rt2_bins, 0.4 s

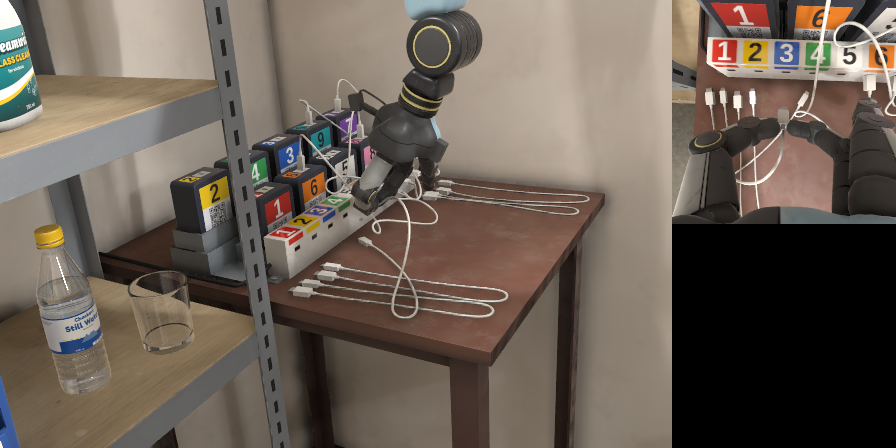R 617 -131 90, 45 -3 -89, -12 -99 -3, 8, tips 0 -17 159, 30 103 174, 0 14 161, -30 126 155. Base. Camera 191 822 484, 43 -82 -37, -90 -43 -9

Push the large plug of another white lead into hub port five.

0 119 99 125 121 72 128 255 128 128 128 128 128 128 128 128 128 128 128 128 128 128 128
